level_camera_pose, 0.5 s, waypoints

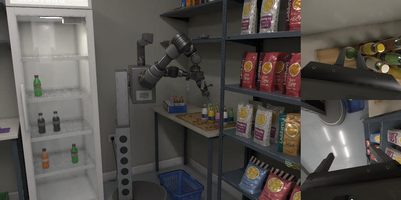R 312 296 1873, -1 100 0, 91 1 42, 110. L 586 537 2583, 50 87 0, 1 0 -100, 29. Base. Camera 1499, 0 20 98, 100 2 0
R578574718499600500591501542110 L647634896550587500501500400029 B500500500

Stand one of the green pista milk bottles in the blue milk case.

L634614913550587508515500401019
